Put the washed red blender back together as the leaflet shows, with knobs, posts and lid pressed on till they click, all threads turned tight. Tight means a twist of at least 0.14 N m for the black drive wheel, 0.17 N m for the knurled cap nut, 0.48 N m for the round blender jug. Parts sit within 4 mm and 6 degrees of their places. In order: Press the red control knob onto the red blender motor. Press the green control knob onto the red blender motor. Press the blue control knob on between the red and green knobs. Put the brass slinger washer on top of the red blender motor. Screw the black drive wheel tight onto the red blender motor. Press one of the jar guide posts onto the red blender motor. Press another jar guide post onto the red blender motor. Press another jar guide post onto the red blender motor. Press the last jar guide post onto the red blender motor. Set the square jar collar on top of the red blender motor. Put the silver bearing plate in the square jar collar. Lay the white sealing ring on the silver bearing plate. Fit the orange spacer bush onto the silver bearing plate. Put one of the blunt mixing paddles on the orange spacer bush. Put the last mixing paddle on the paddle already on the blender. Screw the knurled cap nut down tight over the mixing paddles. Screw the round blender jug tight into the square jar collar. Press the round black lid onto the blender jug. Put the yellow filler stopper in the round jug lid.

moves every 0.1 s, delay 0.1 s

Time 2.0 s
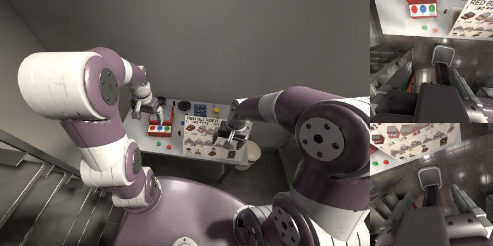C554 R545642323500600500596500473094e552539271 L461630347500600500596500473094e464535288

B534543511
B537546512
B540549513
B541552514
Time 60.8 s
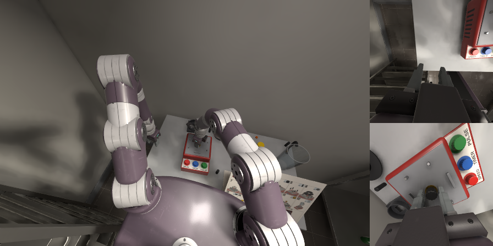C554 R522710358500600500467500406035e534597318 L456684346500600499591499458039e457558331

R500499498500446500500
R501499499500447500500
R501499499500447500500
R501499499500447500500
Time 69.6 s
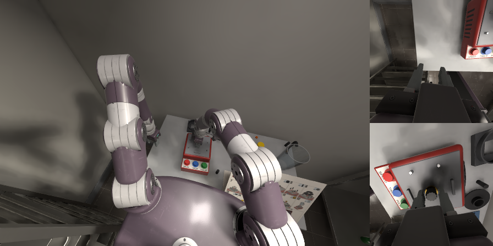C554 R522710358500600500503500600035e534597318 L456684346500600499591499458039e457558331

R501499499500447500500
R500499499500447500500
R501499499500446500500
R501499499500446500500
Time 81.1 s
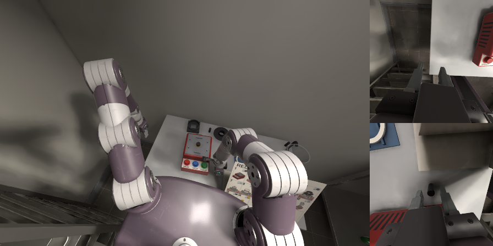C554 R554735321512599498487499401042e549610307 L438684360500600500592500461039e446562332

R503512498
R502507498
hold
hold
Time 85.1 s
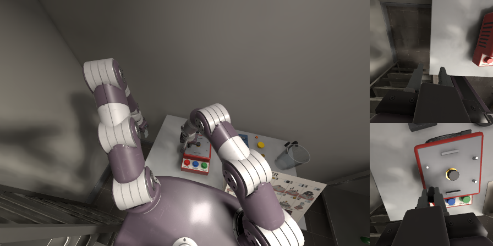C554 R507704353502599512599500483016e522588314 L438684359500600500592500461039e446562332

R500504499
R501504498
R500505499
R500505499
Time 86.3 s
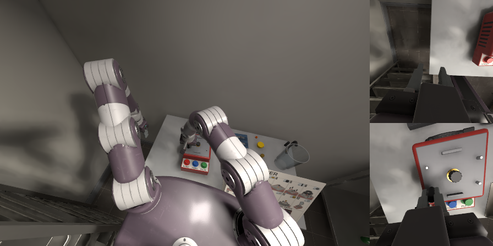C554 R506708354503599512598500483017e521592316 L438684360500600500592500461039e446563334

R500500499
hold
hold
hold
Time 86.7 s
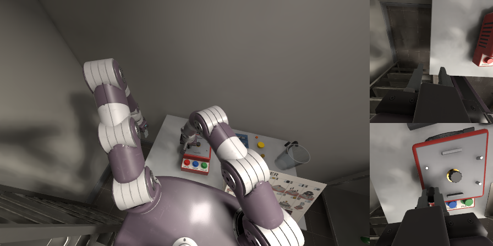C554 R506708353503599512599500483016e521591315 L438684360500600500592500461039e446562332

hold
R500499499500500500500
hold
hold
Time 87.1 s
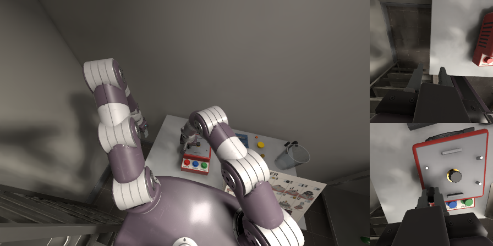C554 R506708353503599512599500483016e521591315 L438684360500600500592500461039e446562332

hold
R500499499500500500511
hold
hold
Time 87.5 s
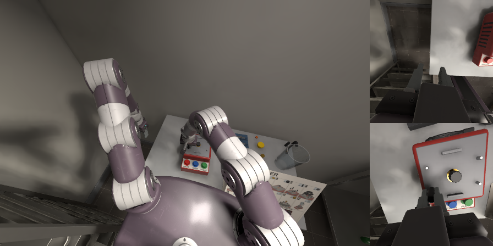C554 R506708353503599513599500483027e521591314 L438684359500600500592500461039e446562332

hold
R501498498
R502488498499500501500
R503475497
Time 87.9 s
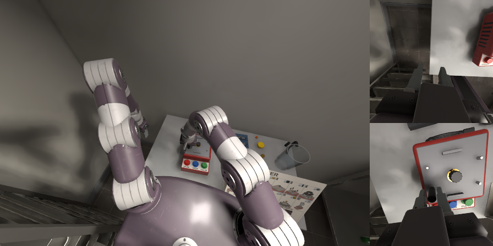C554 R507704353502599512599500483027e522589314 L438684359500600500592500461039e446562332

R509460491
R517450483498500500500
R529454473497500500500
R540465465496500501500
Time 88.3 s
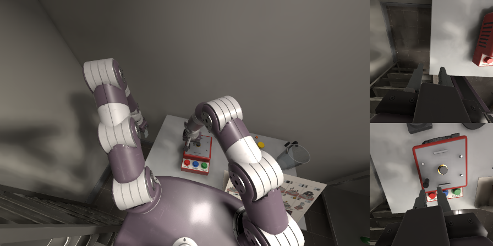C554 R514687346501599510599500483027e528571307 L438684359500600500592499461039e446562332

R546477460495500501500
R548485457495500500500
R546492458495500500500
R542497462495500500500
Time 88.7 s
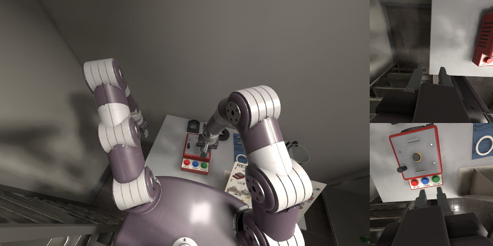C554 R533680330499600504599501483027e541559301 L438684360500600500592499461039e446562332

R530504473495500500500
R516510484496500500500
R507508492
hold
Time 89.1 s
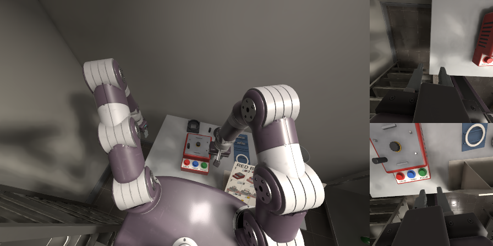C554 R541683322499600499599501483027e546559302 L438684360500600500592500461039e446562332

hold
hold
hold
hold
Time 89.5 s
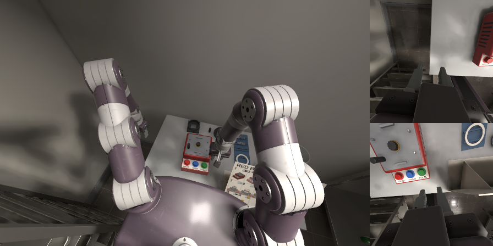C554 R542683322499600499599501483027e546559302 L438684360500600500592500461039e446562332

B502498500
B508492500
B518483500
B528475501
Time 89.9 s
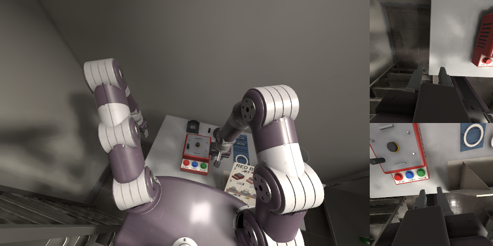C554 R543682323500600499599500483027e549559304 L439684360501600500592499461039e449562334

B536467501
B541462500
B544459500
B545458501
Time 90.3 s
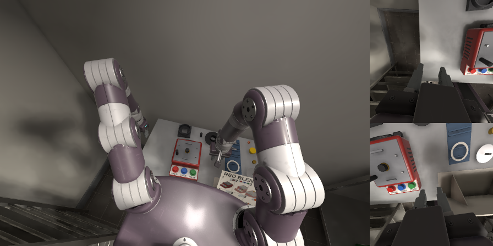C554 R542683322499600499599501483027e546559302 L438683359500600500592500461039e446562332

B543460501
B539464500
B533470500
B524478500
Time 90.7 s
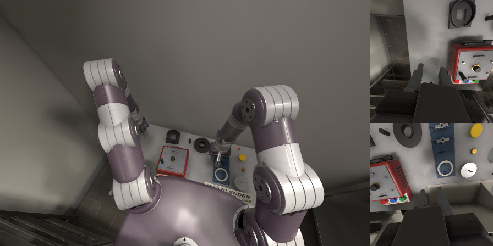C554 R541683321499600499599501483027e544559301 L437684359500600500592500461039e444562331

B514487500
R497498497500500499500
R496498497
L497500498
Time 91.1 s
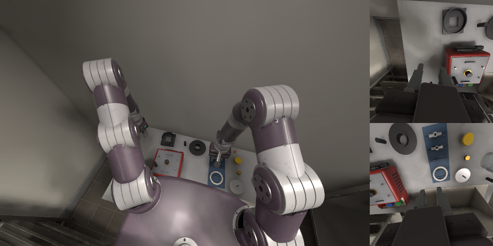C554 R541683321499600499599500483027e545559301 L437683359500600500592500461039e445562332

hold
hold
hold
hold
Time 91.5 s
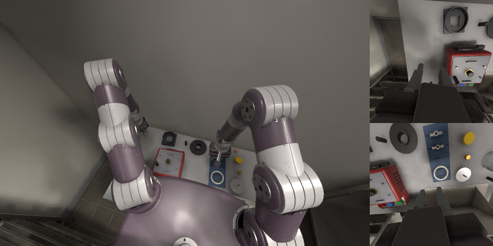C554 R542683322500600498599500483027e546559302 L438684360500600499592500461039e446562332

hold
hold
hold
L510504501500493500503
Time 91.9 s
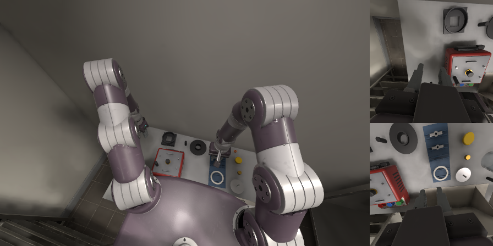C554 R542683322500600499599500483027e546559302 L439684360500600500593499462042e446562333

L521510504500485501500
L533518507500480501500
L543523508501478500500
L547526509501476500500
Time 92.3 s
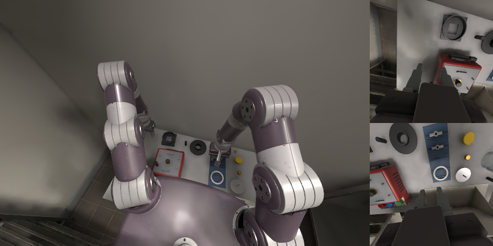C554 R542683322500600499599500483027e546559302 L451691362499600499599501488042e455568339

L549527509501474499500
L550527509501473499500
L550527510501472500500
L550527510500472499500
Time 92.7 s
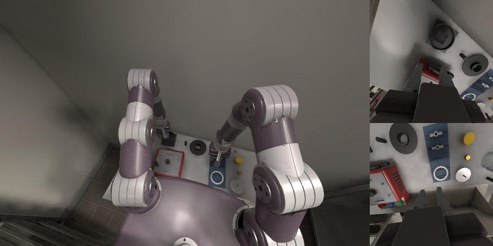C554 R542683322500600499599500483027e545559302 L475705368499600499594501533042e470580345

L550527510500473499500
L549528510501474499500
L547529509501475499500
L541529507501478499500
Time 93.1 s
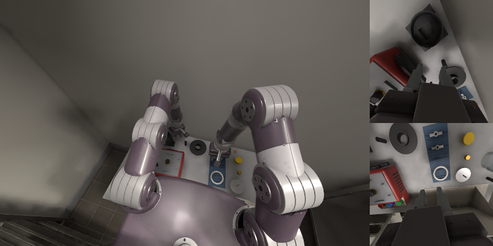C554 R541683322500600499599500483027e545559302 L493716372499600499578502563042e486594347

L532529506501481499500
L519523504501486499500
L508516502501492499500
L502508500501496499500
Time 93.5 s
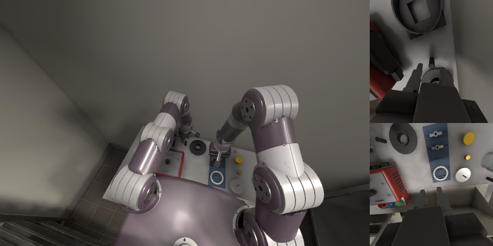C554 R541683322500600499599500483027e545559302 L502727374499600499562501578042e492606347

hold
hold
hold
L501506499
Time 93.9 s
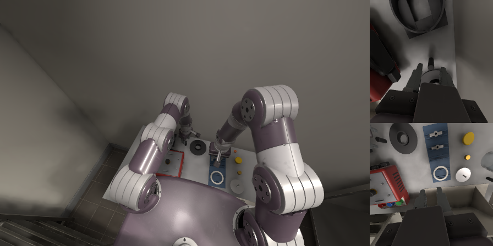C554 R541683322500600499599500483027e545559302 L502728374500600500561500579042e492606348

L501513499
L500517499
L500517499
L500515498
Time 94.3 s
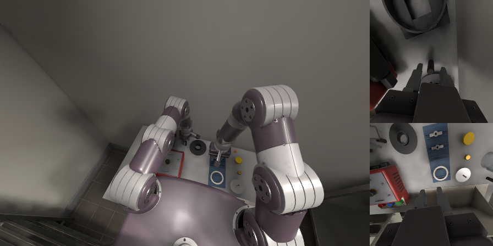C554 R541683322500600499599500483027e545559302 L502735374500600499561501579042e492613348

L500512498
L500506498
hold
L500499499
